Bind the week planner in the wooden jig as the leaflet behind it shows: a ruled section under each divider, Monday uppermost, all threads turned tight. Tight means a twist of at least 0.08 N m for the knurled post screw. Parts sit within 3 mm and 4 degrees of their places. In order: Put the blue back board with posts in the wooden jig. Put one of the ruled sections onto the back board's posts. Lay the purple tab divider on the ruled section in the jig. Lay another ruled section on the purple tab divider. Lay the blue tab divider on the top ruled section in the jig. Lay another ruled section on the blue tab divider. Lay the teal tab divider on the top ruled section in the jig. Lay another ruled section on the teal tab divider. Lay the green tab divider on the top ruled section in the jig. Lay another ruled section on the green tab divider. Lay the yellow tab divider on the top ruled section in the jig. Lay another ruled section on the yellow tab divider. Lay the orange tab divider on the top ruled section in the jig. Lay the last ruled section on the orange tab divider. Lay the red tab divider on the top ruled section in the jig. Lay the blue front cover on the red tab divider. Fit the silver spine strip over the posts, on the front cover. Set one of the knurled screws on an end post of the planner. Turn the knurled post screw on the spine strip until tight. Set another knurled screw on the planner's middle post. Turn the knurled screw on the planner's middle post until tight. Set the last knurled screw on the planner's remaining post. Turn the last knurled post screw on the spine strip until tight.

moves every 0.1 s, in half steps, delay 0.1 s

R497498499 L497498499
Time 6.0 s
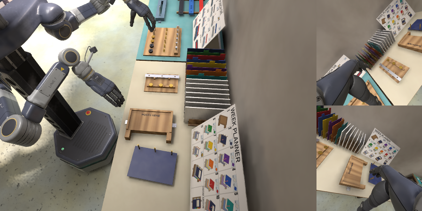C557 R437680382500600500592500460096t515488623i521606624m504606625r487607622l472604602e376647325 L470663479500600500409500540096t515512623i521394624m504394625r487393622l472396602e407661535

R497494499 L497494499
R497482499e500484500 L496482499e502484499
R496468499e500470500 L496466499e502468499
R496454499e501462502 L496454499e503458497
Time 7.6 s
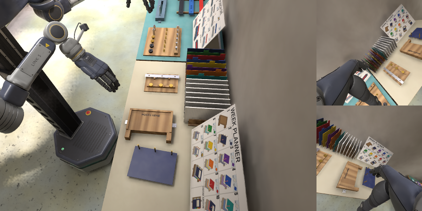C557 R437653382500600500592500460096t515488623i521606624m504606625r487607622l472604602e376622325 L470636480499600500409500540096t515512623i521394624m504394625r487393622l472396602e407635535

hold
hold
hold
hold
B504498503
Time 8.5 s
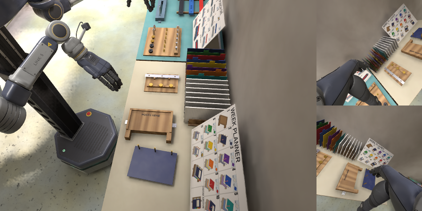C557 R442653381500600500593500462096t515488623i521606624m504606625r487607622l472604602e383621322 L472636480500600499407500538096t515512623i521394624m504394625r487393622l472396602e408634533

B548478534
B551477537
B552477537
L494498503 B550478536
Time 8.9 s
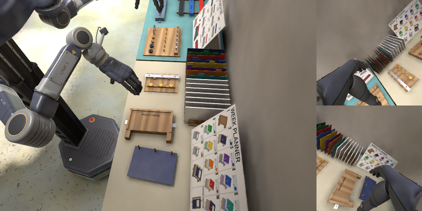C557 R463654375500600500596501472096t515488623i521606624m504606625r487607622l472604602e409621312 L483636477499600500404499529096t515512623i521394624m504394625r487393622l472396602e413634524

B546480533
B539483528
B530486521
B520490514
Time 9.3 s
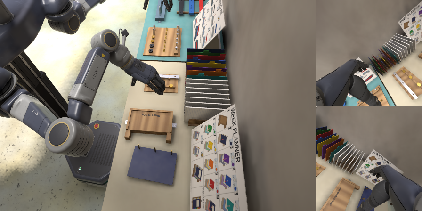C557 R483654374499600500598501481096t515488623i521606624m504606625r487607622l472604602e436620305 L493636476499600500402499519096t515512623i521394624m504394625r487393622l472396602e418634517

B509495507
hold
hold
hold
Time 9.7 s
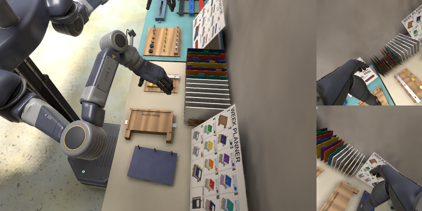C557 R488653373500600500599500484096t515488623i521606624m504606625r487607622l472604602e443620303 L495636476499600500401500516096t515512623i521394624m504394625r487393622l472396602e419634515

hold
hold
hold
hold
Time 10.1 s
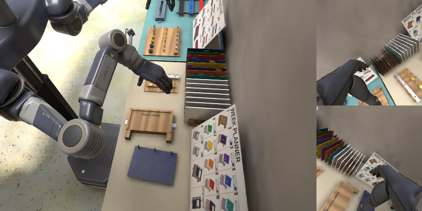C557 R488654374500600500599500484096t515488623i521606624m504606625r487607622l472604602e443621303 L495636477499600500401499516096t515512623i521394624m504394625r487393622l472396602e420634515

hold
hold
hold
E487505
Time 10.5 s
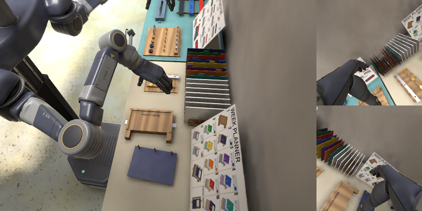C557 R488653374500600500599500484096t515488623i521606624m504606625r487607622l472604602e443620303 L495636477500600500401500516096t515512623i521394624m504394625r487393622l472396602e420634515

E465513
E445520
E443521
E460515
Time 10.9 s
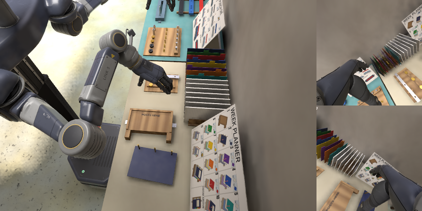C557 R488653374500600500599500484096t515488623i521606624m504606625r487607622l472604602e443620303 L495636477499600500401500516096t515512623i521394624m504394625r487393622l472396602e420634515

hold
hold
hold
hold
